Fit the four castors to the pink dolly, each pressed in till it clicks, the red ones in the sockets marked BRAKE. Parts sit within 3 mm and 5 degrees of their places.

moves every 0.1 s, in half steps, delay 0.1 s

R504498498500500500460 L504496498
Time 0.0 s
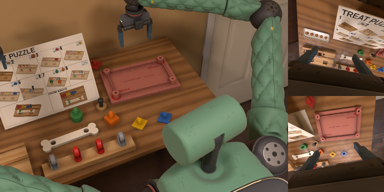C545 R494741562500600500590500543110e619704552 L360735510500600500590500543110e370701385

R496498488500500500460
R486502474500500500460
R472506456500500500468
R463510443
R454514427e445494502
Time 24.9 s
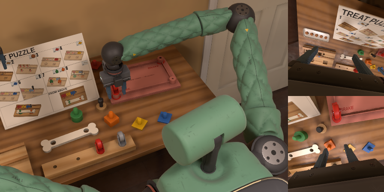C545 R475778519500600501592500540051e595709555 L360735510500600500590500543110e370701385

R517504389e464488492
R518510393e460492492
R516514403499498498500e456496494
R515516417e456500494
R512518430e461502496
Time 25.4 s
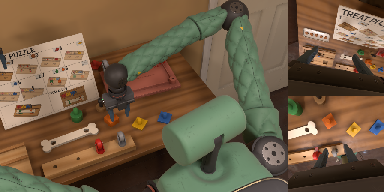C545 R479781489500600500591500542051e585703552 L360735510500600500590500543110e370701385

R511518449
R507516462
R506510481
hold
hold
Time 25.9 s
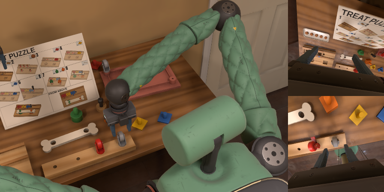C545 R481785479500600500591500542051e580703551 L360735510500600500590500543110e370701385

hold
R501512497
R501528497501502502500
R502542499
R503546501500502500500e485528510
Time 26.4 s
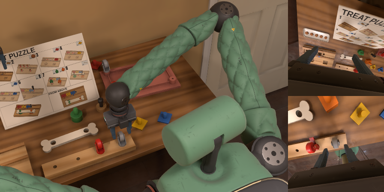C545 R480789479500600500591500541051e579705552 L360735510500600500590500543110e370701385

R504542498e484526509
R504534498500502500491e486524508
R504522498e490520507
R502510499
R502502499
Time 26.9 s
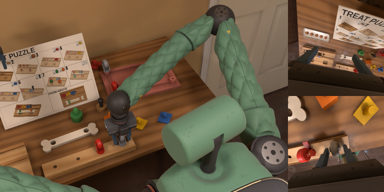C545 R480799479500600500592500540042e576710553 L360735510500600500590500543110e370701385

hold
R504498498500500500460
R504498498500500500460
R502498499500500500490
R502498499500500500490
R502498499500500500490
hold
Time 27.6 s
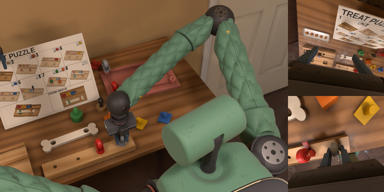C545 R480799479500600500592500540027e576710553 L360735510500600500590500543110e370701385

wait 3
R504484498
R504470500
R504456503
R506448508
R517442523e541484501
R530446543e562490505
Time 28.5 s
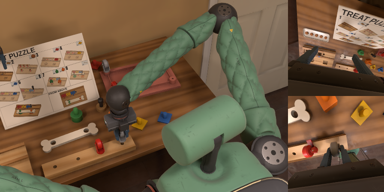C545 R481790481500600500592500540027e582705552 L360735510500600500590500543110e370701385

R542452561e580500509
R550462576e591510513
R555470586500500500500e597518512
R555476591e596522510
R557480590e592526507
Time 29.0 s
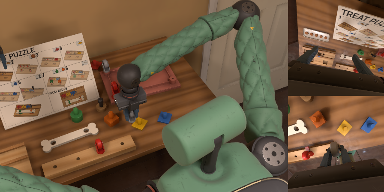C545 R493780499500600499592500540027e608707554 L360735510500600500590500543110e370701385

R558484591e590528504
R558488591e585530502
R559492593e581532499
R559496593e578534497
R558500591e572534495
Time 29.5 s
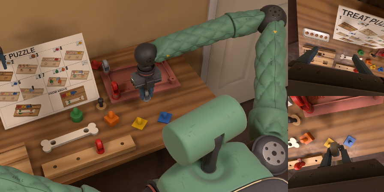C545 R507777524500600500592500540027e632713553 L360735510500600500590500543110e370701385

R558502591e567532494
R559504593e562532492
R558510591e553534492
R557512590e548534492
R554516584e544532493
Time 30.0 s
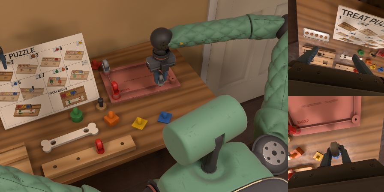C545 R522780548500600499592500540027e650721550 L360735510500600500590500543110e370702385

R549518578e536530495
R542522566e526528497
R535522552e518522499
R527522538
R519516526
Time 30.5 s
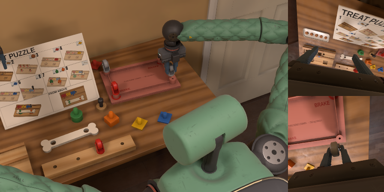C545 R533785566500600499592500540027e659727548 L360735510500600500590500543110e370701385

R510510515
hold
hold
hold
hold
R504504498
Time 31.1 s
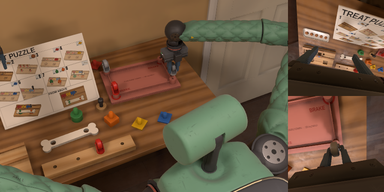C545 R534788569500600500592500540027e659728548 L360735510500600500590500543110e370701385

R502510499
R502512499
R501512497
R502516499
R502518499
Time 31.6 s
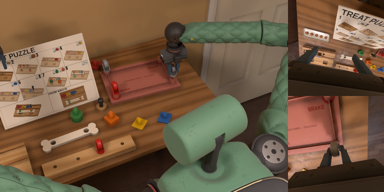C545 R534791569500600500592500540027e659730549 L360735510500600500590500543110e370701385

R502522499
R504524498
R504524498
R502520499e489504506
R502522499
